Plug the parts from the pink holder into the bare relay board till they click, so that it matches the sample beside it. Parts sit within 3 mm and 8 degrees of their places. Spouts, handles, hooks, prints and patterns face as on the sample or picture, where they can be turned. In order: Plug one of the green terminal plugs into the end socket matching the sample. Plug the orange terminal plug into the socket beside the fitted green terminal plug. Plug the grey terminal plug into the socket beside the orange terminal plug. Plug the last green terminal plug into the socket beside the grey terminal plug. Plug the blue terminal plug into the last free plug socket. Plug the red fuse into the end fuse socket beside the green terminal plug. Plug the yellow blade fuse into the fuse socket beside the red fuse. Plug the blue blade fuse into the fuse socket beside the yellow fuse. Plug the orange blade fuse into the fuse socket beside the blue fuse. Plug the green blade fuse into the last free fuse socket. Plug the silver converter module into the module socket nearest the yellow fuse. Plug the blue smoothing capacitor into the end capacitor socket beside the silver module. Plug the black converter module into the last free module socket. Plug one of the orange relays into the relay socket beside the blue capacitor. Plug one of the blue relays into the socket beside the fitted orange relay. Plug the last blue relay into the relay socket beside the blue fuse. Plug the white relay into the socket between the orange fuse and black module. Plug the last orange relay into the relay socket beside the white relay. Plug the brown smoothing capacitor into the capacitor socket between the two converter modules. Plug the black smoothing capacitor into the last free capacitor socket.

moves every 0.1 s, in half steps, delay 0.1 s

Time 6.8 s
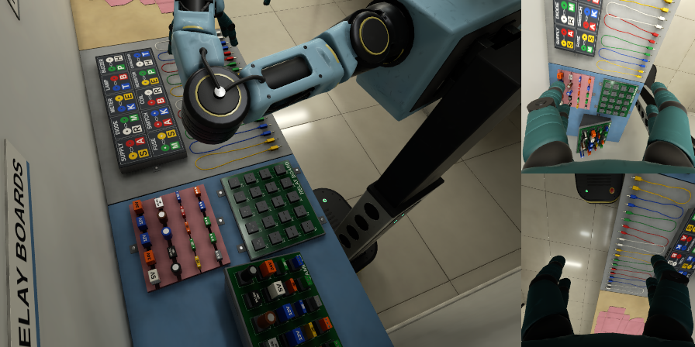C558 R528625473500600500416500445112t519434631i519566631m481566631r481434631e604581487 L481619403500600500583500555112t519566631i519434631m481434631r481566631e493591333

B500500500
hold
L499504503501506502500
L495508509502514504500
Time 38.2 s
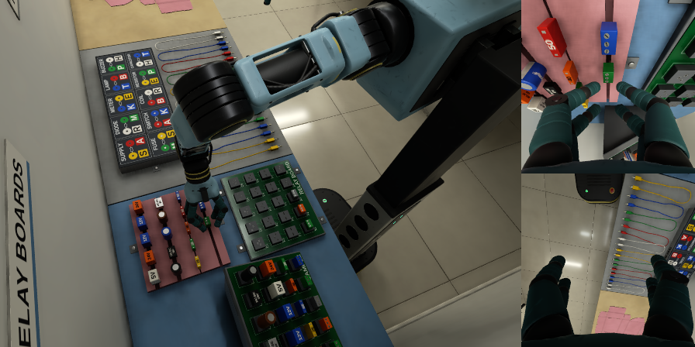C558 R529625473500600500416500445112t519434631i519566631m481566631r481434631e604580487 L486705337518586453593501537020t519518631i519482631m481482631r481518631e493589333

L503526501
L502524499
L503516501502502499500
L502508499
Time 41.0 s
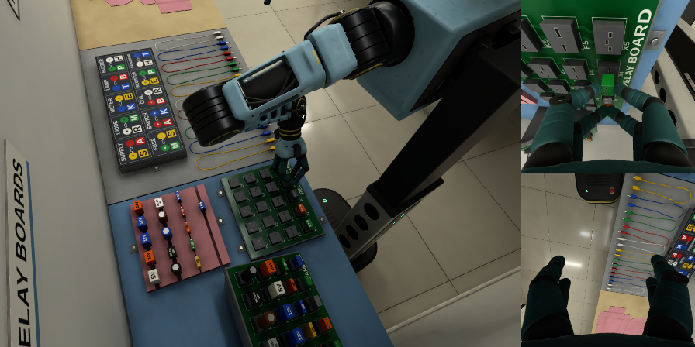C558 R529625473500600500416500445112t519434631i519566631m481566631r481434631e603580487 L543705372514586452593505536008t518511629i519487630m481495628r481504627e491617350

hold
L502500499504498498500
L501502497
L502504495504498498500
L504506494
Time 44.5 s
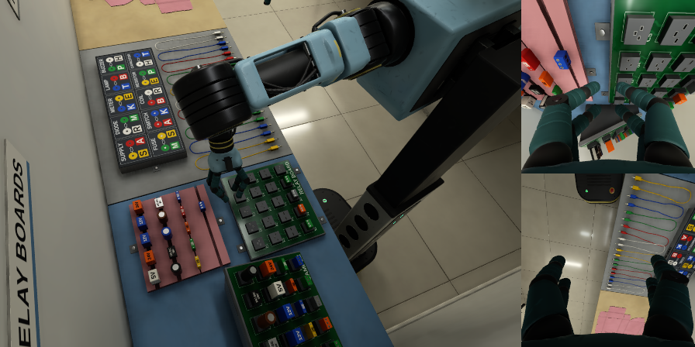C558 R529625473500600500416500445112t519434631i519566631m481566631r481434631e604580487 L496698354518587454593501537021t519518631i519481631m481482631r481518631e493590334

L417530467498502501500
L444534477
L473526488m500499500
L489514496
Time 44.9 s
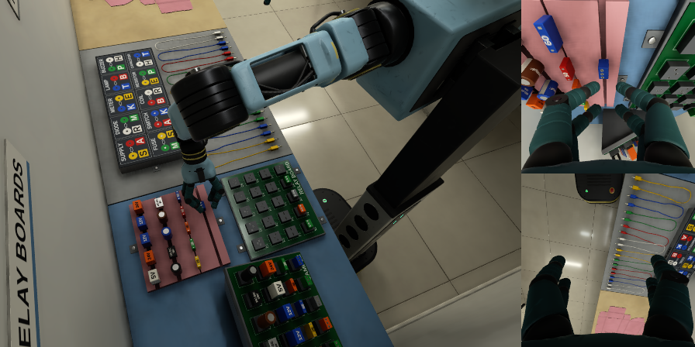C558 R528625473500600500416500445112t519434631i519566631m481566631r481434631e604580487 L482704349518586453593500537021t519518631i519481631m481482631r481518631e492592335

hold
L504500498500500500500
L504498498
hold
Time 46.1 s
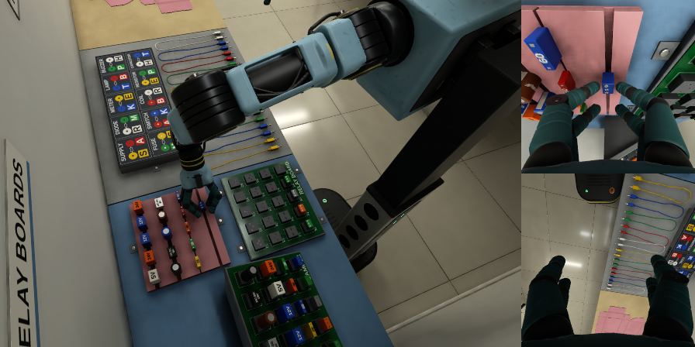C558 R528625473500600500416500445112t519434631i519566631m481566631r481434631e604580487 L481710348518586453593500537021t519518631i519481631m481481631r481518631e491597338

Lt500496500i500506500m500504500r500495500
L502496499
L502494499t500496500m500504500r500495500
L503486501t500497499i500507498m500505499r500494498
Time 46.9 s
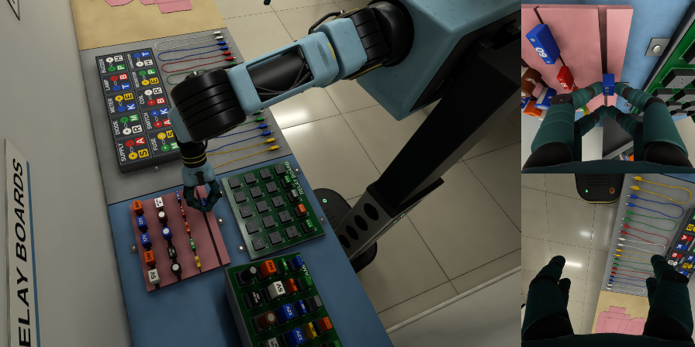C558 R528625473500600500416500445112t519434631i519566631m481566631r481434631e604580487 L483707350518587453593500536009t519513630i519488630m481494628r481504627e491595337

L597474562501500502500t500482491i500529483m500520488r500481488
L610480570t500483492i500528484m500519489r500482489
L612486571499500503500i500527485r500482490
L614488570t500483493m500518490r500483490
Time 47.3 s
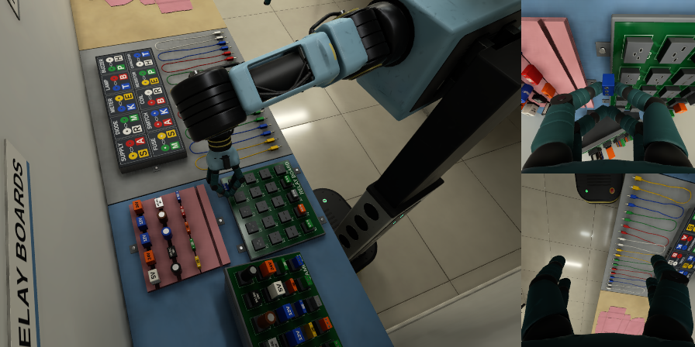C558 R529625473500600500416500445112t519434631i519566631m481566631r481434631e604580487 L500702361517587453593502536009t519513630i519488631m481494628r481504627e491595337

L614490570t500480490i500532480m500523485r500478485
L615492572t500470481i500544464m500535470r500466470e489556549
L613494572498498501500t500467478i500546459m500537466r500463466
L610498571499500503500i500546458m500538465r500463465
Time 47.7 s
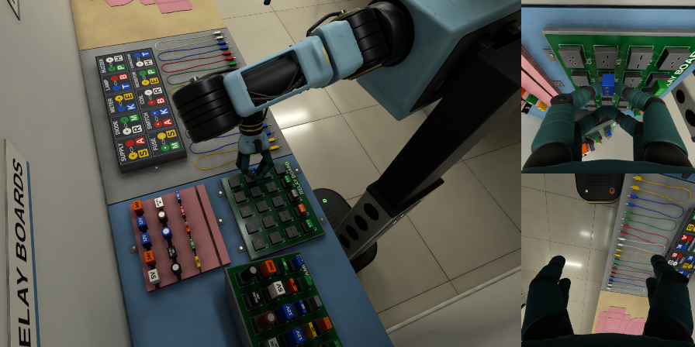C558 R529625473500600500416500445112t519434631i519566631m481566631r481434631e603580487 L519701373516587453593503536008t519512629i519488630m481495627r481504627e490603343

L605504565
L583516544i500546457
L555524521
L528522505
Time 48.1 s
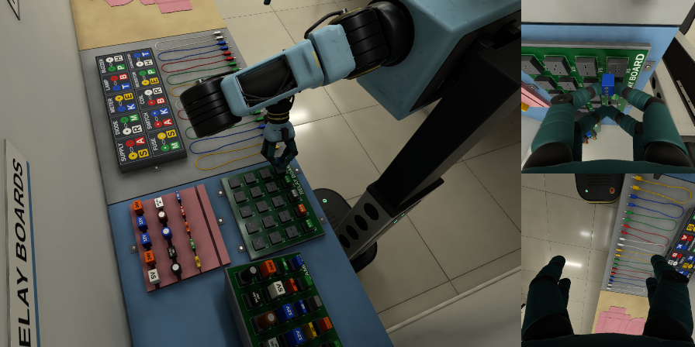C558 R529625474500600500416500445112t519434631i519566631m481566631r481434631e603580487 L536702383515586452593504536008t519512629i519488630m481495627r481504627e490616354

hold
hold
hold
hold
L503500497502498499500
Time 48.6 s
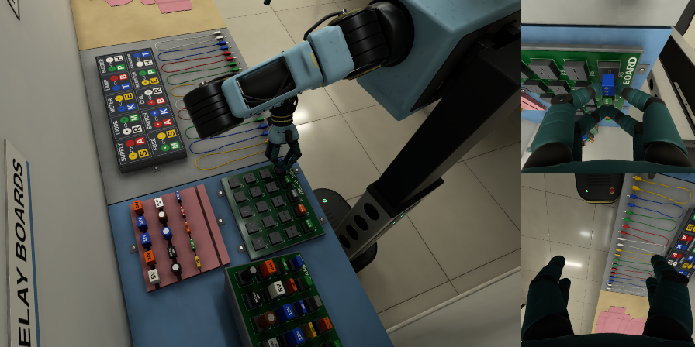C558 R529625473500600500416500445112t519434631i519566631m481566631r481434631e603580487 L538705384515587452593504536008t519512629i519488630m481495627r481504627e491619356

L502502495504498498500
L503506492
L505508491
L504508494
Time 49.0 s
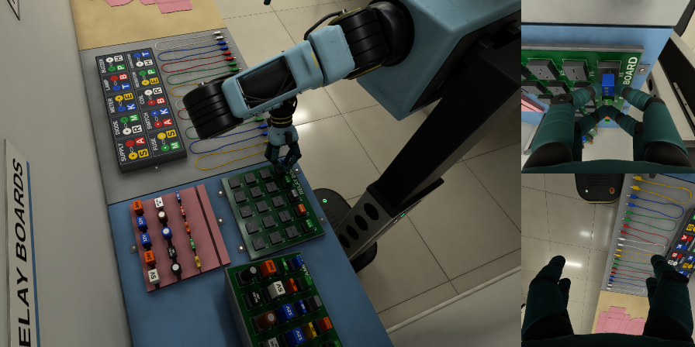C558 R529625473500600500416500445112t519434631i519566631m481566631r481434631e603580487 L538705383516587454593502537008t519512629i519488630m481495627r481504627e491618355

L503510497
L501512497
L499514498
L499516498
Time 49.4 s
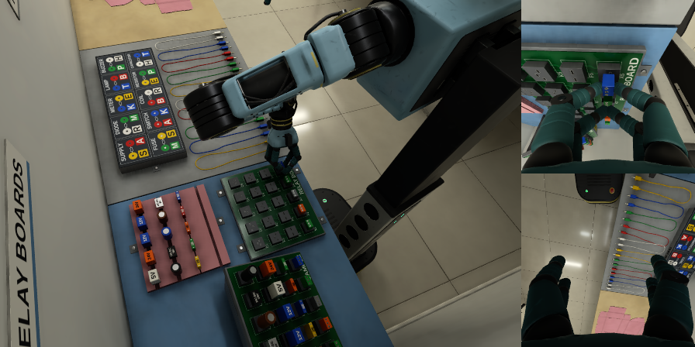C558 R529625473500600500416500445112t519434631i519566631m481566631r481434631e603580487 L538707382516587454593502537008t519512629i519488630m481495627r481504627e491619355

L499516498
L499512498
hold
L500506500
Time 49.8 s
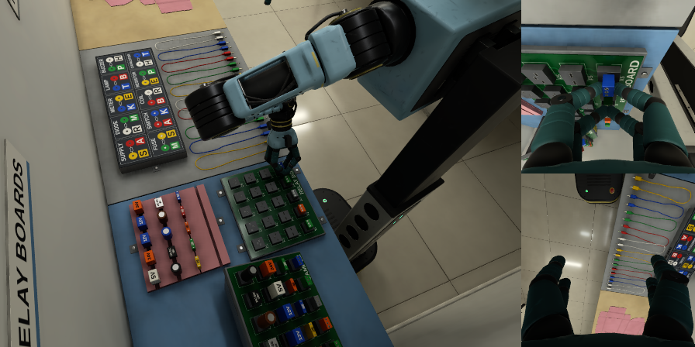C558 R529625473500600500416500445112t519434631i519566631m481566631r481434631e603580487 L538708382516587454593502537007t518512629i519488630m481495627r481504627e491619355

L502500499
hold
hold
hold
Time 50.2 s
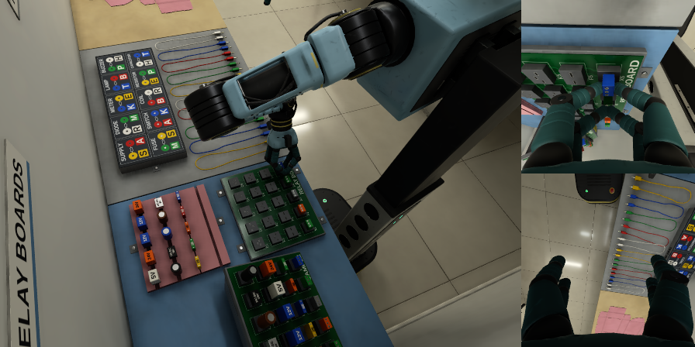C558 R529625473500600500416500445112t519434631i519566631m481566631r481434631e603581486 L538708382516587454593502537007t518512629i519488630m481495627r481504627e491619355

hold
L502500499t500482491i500528483m500522485r500478485
L502496499t500501500i500501500m500499500r500499500
L502482499t500502500i500498500m500498500r500502500
L497466497t500503500i500497500m500497500r500503500
L476454485
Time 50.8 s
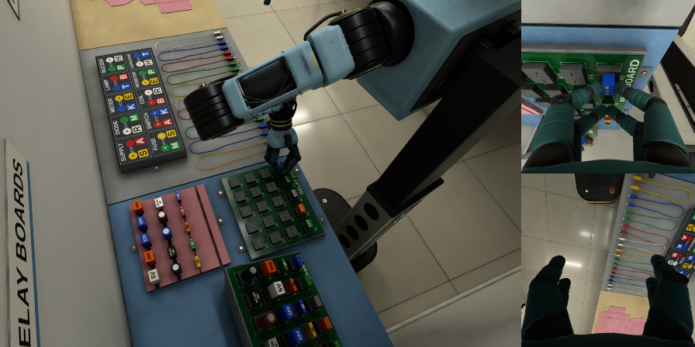C558 R528625473500600500416500445112t519434631i519566631m481566631r481434631e603580487 L538707382516587454593502537012t519515630i519486631m481492628r481505628e491619355

L447450469t500502501i500500501m500495503r500506503
L419460451t500498500i500507498m500501501r500501501
L402470441t500490497i500519492m500513495r500489496
L394482438499500498500t500499500i500503499m500501500r500501501
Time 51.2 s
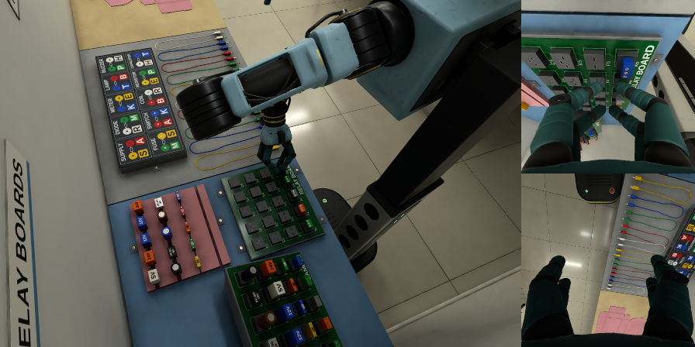C558 R529625473500600500416500445112t519434631i519566631m481566631r481434631e603580487 L530699378516587454593502537014t519516630i519486631m481489630r481509629e489609348

L389488437t500502502i500493502m500493502r500509503
L389492437r500509503
L388496436
L390500435m500497501
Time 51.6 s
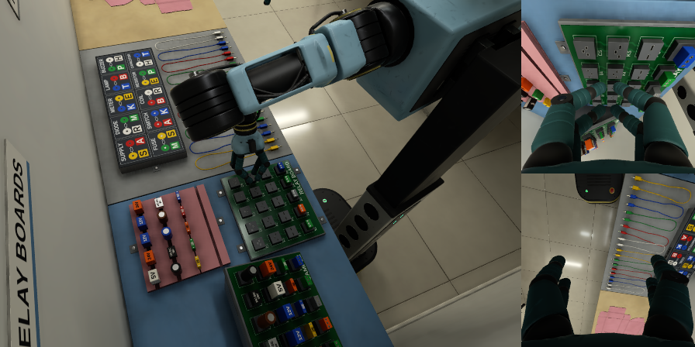C558 R529625473500600500416500445112t519434631i519566631m481566631r481434631e603580487 L511697367517587454593501537011t519515631i519488630m481488630r481513630e491596338

L390502435
L390506435500502500500r500501500
L389508437
L392514438
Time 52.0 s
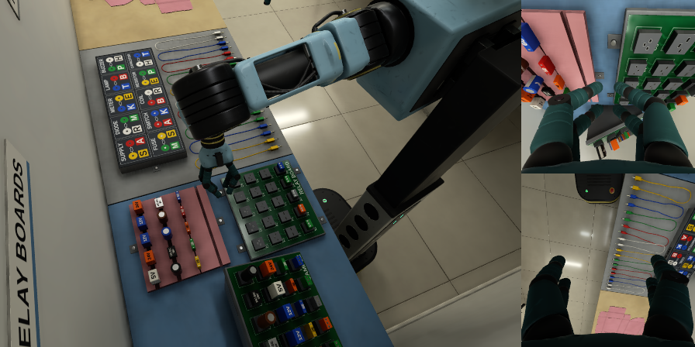C558 R529625473500600500416500445112t519434631i519566631m481566631r481434631e604580487 L491697356518587454593501537014t519515631i519485631m481485631r481515631e492590334

L398522442
L420530452498500501500
L443534466
L472526482
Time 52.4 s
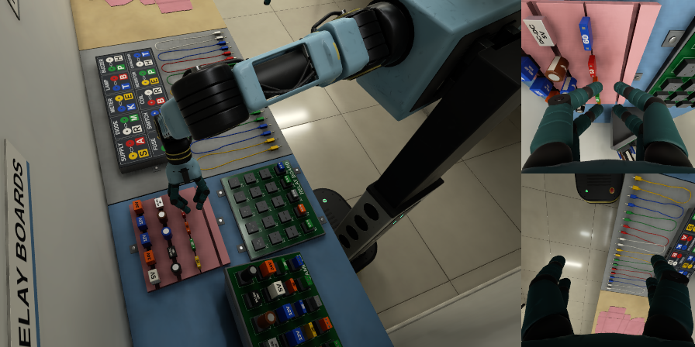C558 R529625473500600500416500445112t519434631i519566631m481566631r481434631e604580487 L472701346518587454593500537014t519515631i519485631m481485631r481515631e492592335

L490514493
hold
hold
hold
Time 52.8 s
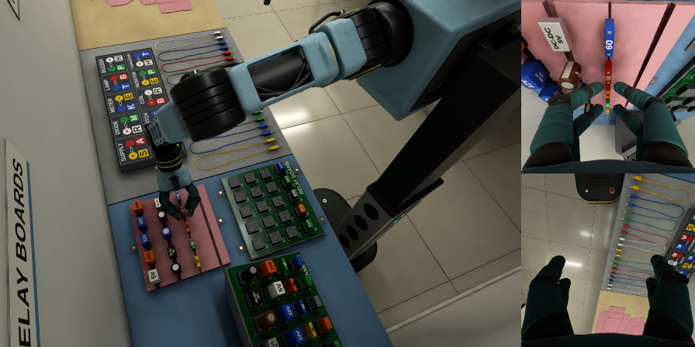C558 R529625473500600500416500445112t519434631i519566631m481566631r481434631e604580487 L468704343518587453593500537014t519515631i519485631m481485631r481515631e491595337

L504510498
L504522498
L504528498
L503524501
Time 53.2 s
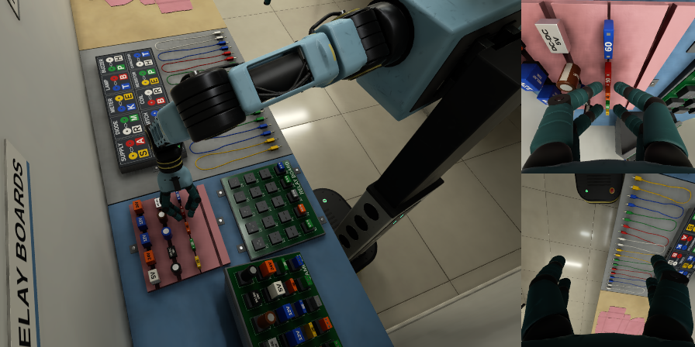C558 R529625473500600500416500445112t519434631i519566631m481566631r481434631e604580487 L468706343518587453593501537014t519515631i519485631m481485631r481515631e491596338

L503516501
L503508501
L502504499500502500500
Lt500495500i500504500m500505500r500495500
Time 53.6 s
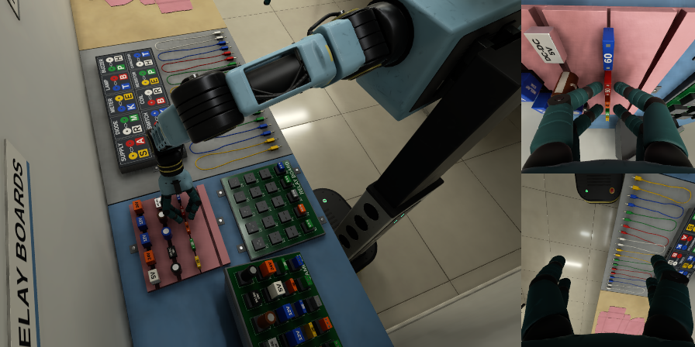C558 R529625473500600500416500445112t519434631i519566631m481566631r481434631e604580487 L468710343518587453593501537014t519515631i519485631m481485631r481515631e490599339

L502498499
L504494498i500504500
L504484498t500496498i500505498m500505498r500495498
L508476499t500489495i500516493m500515493r500484493
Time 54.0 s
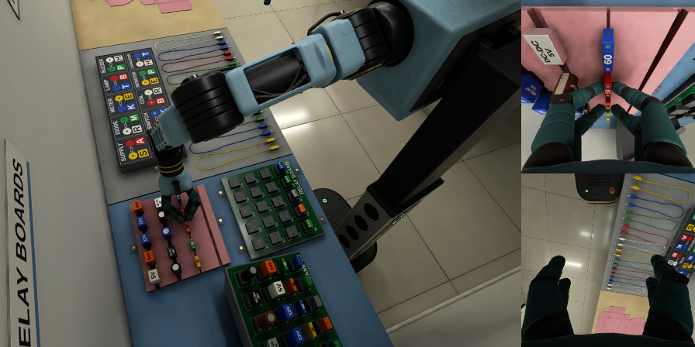C558 R529625473500600500416500445112t519434631i519566631m481566631r481434631e604580487 L468710343518586453593500536007t519511631i519488631m481489631r481511631e490599339

L530470498t500483491i500525486m500524486r500476486
L557468495i500524487m500520488r500480488
L589472489t500485493m500518490r500482490
L614476485499498503500
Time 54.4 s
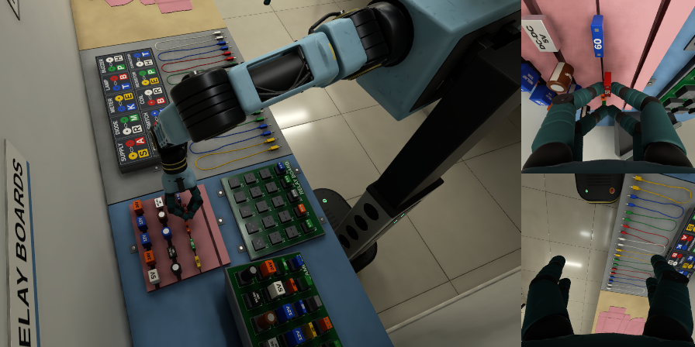C558 R528625473500600500416500445112t519434631i519566631m481566631r481434631e604580487 L472705343517587453593501536003t519509630i519490630m481495628r481505629e491594336

L628482483t500485493i500524487m500519489r500481489
L631484484499498503500e515472476
L631488484499500503500
L631490484499500503500t500486493i500523488m500518490r500482490
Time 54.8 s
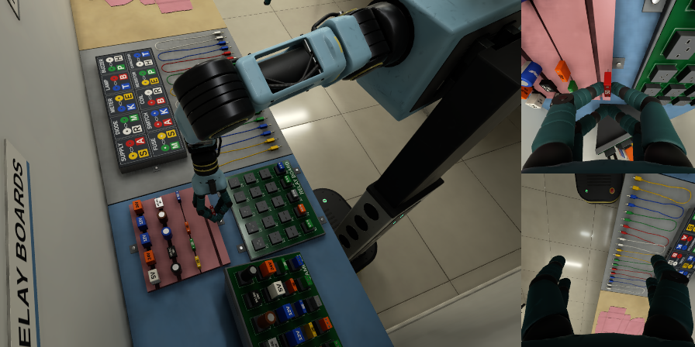C558 R529625473500600500416500445112t519434631i519566631m481566631r481434631e604580487 L492702340516587453593503536003t519509630i519490630m481495628r481505629e494587332

L632492483
L631492484498498501500t500483491i500527484m500522486r500478486
L631494484499498503500t500473482i500540468m500535471r500465471
L631496484t500468477i500545459m500540462r500460462
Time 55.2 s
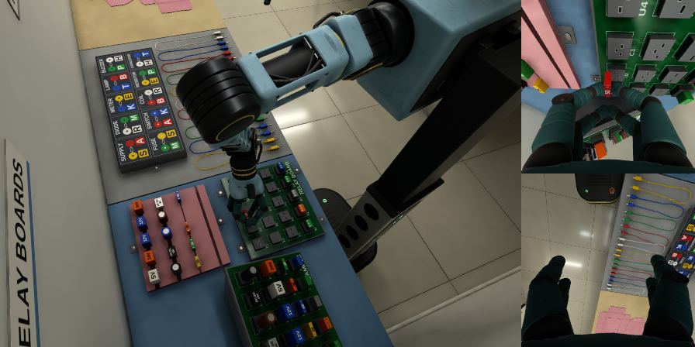C558 R529625473500600500416500445112t519434631i519566631m481566631r481434631e603581487 L515701337514587452593505536003t519509630i519490630m481495628r481505629e495585330

L628500483499500503500t500468477i500545458m500540461r500460461
L620504484499500503500
L593514483i500545457
L562524486
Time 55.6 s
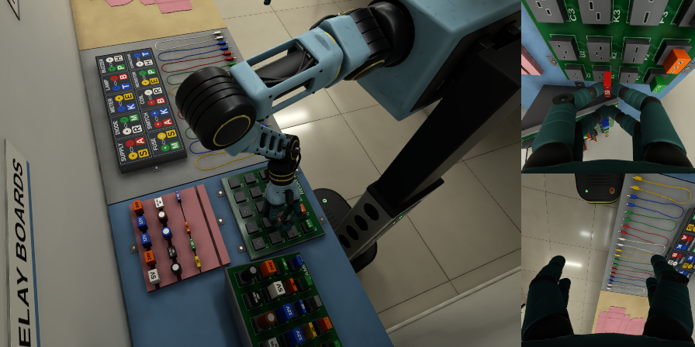C558 R529625473500600500416500445112t519434631i519566631m481566631r481434631e603581487 L537701334512587451593507536001t519508629i519490630m481496628r481505628e494593332

L532522488
hold
hold
hold
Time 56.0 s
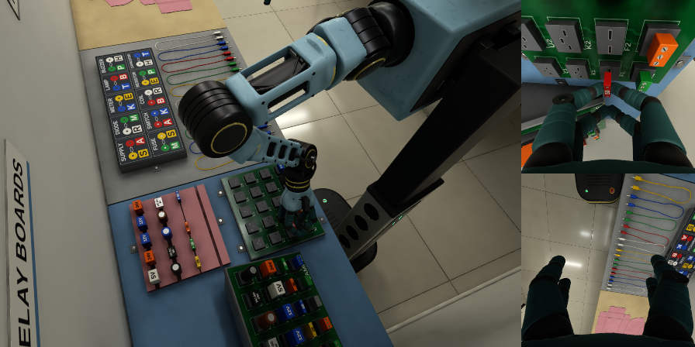C558 R529625473500600500416500445112t519434631i519566631m481566631r481434631e603581487 L545704333512587451593507536001t519508629i519490630m481496628r481505628e493600334

L503500497502500495500
L502502495503502492500
L503506492
L503508492503502497500
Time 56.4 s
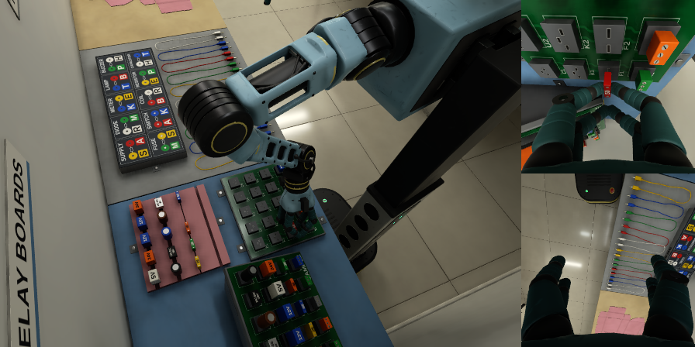C558 R529625473500600500416500445112t519434631i519566631m481566631r481434631e603581487 L545704332514587452593504536001t519508629i519490630m481496628r481505628e493599334

L504508494
L503510497
L501512497
L501514497
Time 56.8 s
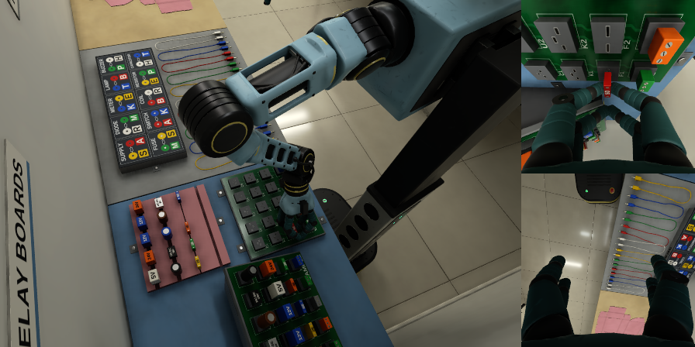C558 R529625474500600500416500445112t519434631i519566631m481566631r481434631e603580487 L545706331515587453594503535001t518508629i519490630m481496628r481505628e493599334

L499518498
L500520496
L500518496
hold
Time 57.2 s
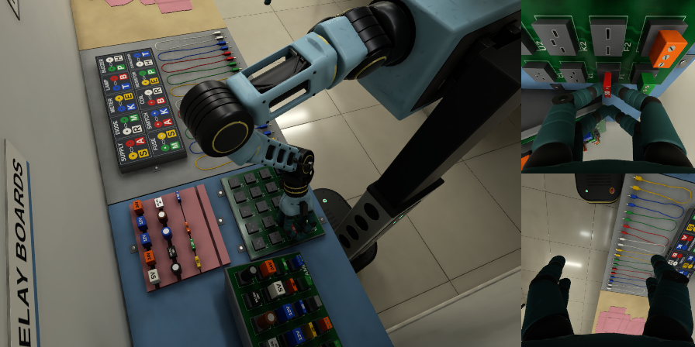C558 R529625474500600500416500445112t519434631i519566631m481566631r481434631e603580487 L545707331515587453594503535001t518508629i519490630m481496628r481505628e493600334

L502506499
L503500501
hold
hold
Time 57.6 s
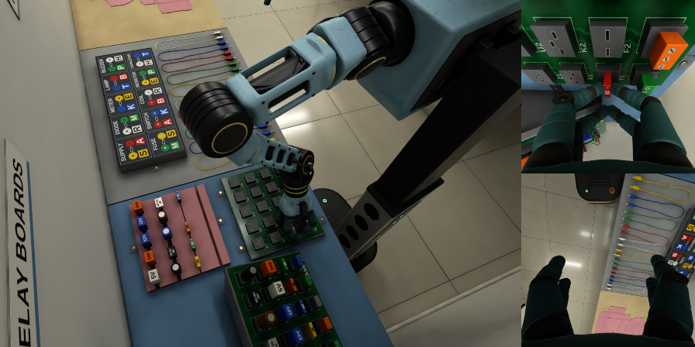C558 R529625473500600500416500445112t519434631i519566631m481566631r481434631e603581486 L545707331515587453594503535001t518508629i519490630m481496628r481505628e493601335

hold
hold
L502500499t500482490i500527483m500524484r500476484
L502496499t500501500i500501500m500499500r500499500
L502482499t500502500i500498500m500498500r500502500
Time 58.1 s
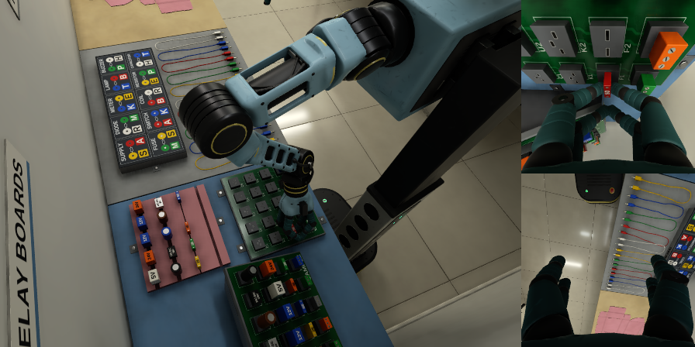C558 R529625473500600500416500445112t519434631i519566631m481566631r481434631e603581487 L545707331515587453594503535002t518508629i519490630m481496628r481505629e493601335

L497466499t500503500i500497500m500497500r500503500
L475452489
L445448479
L416458467t500501501m500496501r500504501
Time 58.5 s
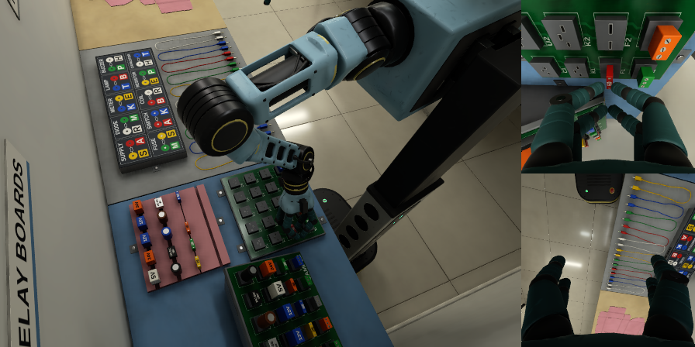C558 R529625473500600500416500445112t519434631i519566631m481566631r481434631e603581487 L543703331515587453594503535008t518511630i519487630m481492629r481508629e494596333

L397470460t500502501i500499500m500495501r500505501
L387484456499500498500t500503501i500498501m500494502r500506502e524424481
L382490456
L380496457m500497501
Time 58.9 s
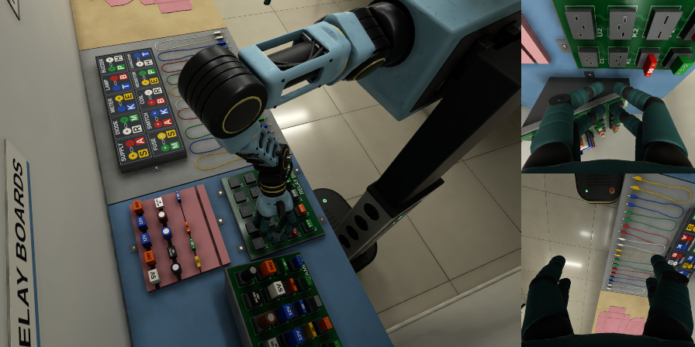C558 R529625473500600500416500445112t519434631i519566631m481566631r481434631e603581487 L527697324516587453594502535011t518513630i519486630m481488630r481512630e497579329

L382500456500498500500
L382506456r500501500
L382510456
L385516457
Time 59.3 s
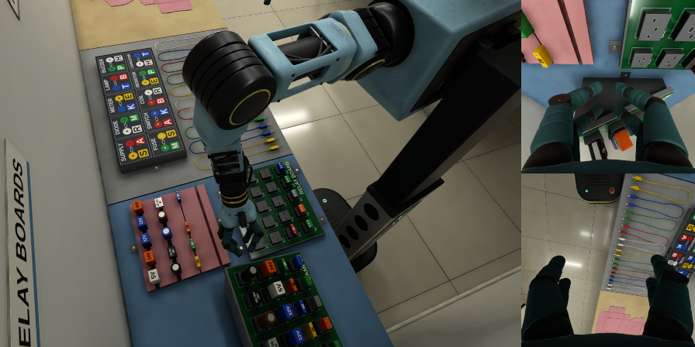C558 R529625473500600500416500445112t519434631i519566631m481566631r481434631e603581487 L506697317517587453593501537014t518515631i519485631m481485631r481515631e499574328

L393524460500500500500
L416534467
L442538478
L471528489500502500500
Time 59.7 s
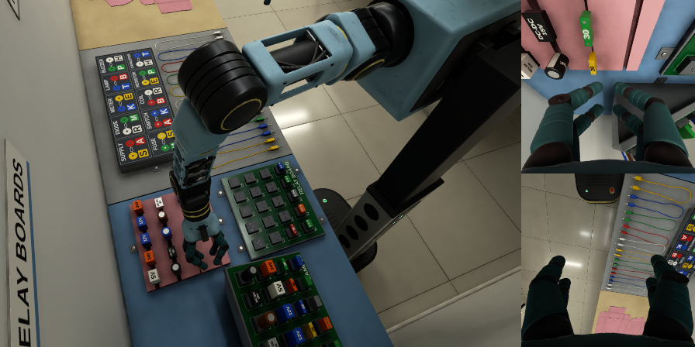C558 R529625473500600500416500445112t519434631i519566631m481566631r481434631e604581487 L486701310518587453593500537014t518515631i519485631m481485631r481515631e496579330

hold
hold
hold
hold
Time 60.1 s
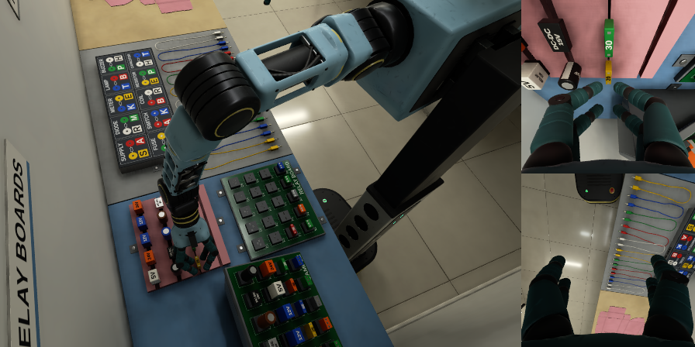C558 R529625473500600500416500445112t519434631i519566631m481566631r481434631e604581487 L482704308518586453593500537014t518515631i519485631m481485631r481515631e495583331

hold
hold
L502512499
L502522499
L502526499
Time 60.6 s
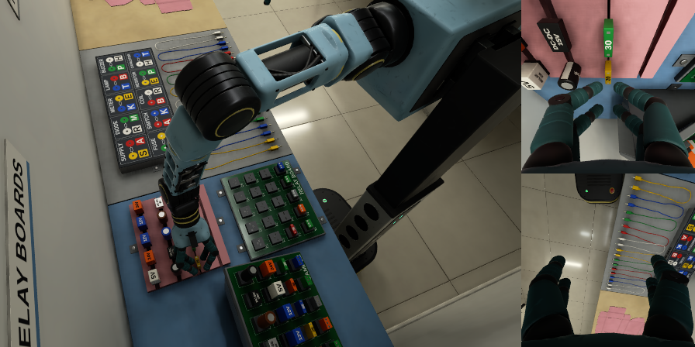C558 R529625473500600500416500445112t519434631i519566631m481566631r481434631e604581487 L482705308518586453593500536014t518515631i519485631m481485631r481515631e495584331

L502524499
L502516499501498502500
L504510498
hold
